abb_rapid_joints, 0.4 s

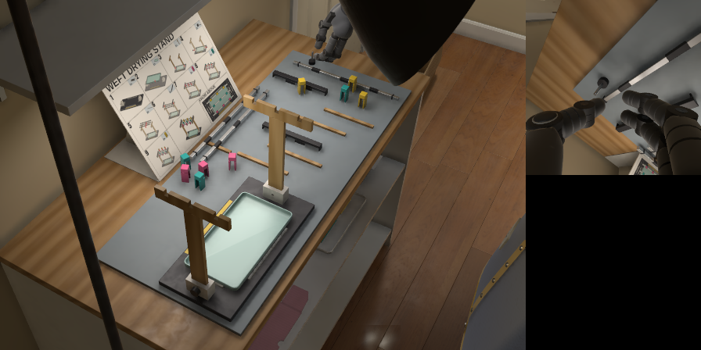R joints 125 76 -130 87 -59 3 -26, 802 -766 93, 43 -1 -90, -54 80 -26, 22, tips 0 -23 176, 15 21 178, -15 22 178. Torso joints 626. Base. Camera 248 908 1318, 29 -64 -71, -91 -41 0
MoveAbsJ [125.3,75.9,-130.3,87.0,-59.2,3.1,-25.7], vmax, fine, tool0;
g_MoveTo 22.0;
Set_thumb [0.0,-22.9,176.5];
Set_index [15.2,21.4,177.9];
Set_middle [-15.2,21.6,178.3];
Set_torso [626.4];
Set_base [0.0,0.0,0.0];

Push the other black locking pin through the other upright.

MoveAbsJ [119.8,77.6,-126.3,83.5,-53.8,3.8,-35.3], vmax, fine, tool0;
g_MoveTo 22.3;
Set_index [15.2,21.8,178.0];
Set_middle [-15.2,22.4,178.3];
Set_torso [627.8];
